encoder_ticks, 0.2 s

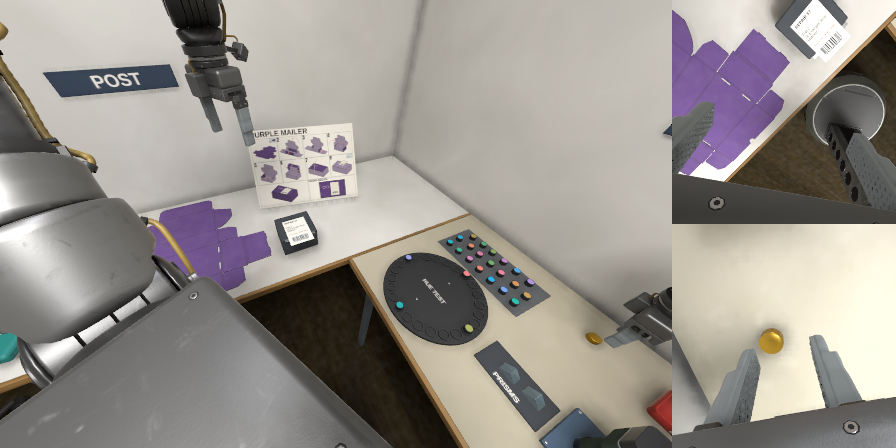R joints 99 25 -124 59 -68 22 -115, 651 -344 935, 0 0 -100, -88 48 0, 43. L joints -3 142 2 102 -73 50 112, 372 529 1268, 0 0 -100, 0 -100 0, 110. Torso joints 764. Base. Head 37 44. Camera 116 50 1464, 57 43 -69, 60 -80 0
3170,2332,642,2717,1278,2294,734,43,2014,3665,2073,3206,1218,2618,3326,110,764,0,0,2048,2470,2547

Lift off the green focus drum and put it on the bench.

3237,2424,686,2908,1229,2246,805,43,2014,3665,2073,3205,1219,2618,3325,110,764,0,0,2048,2470,2547
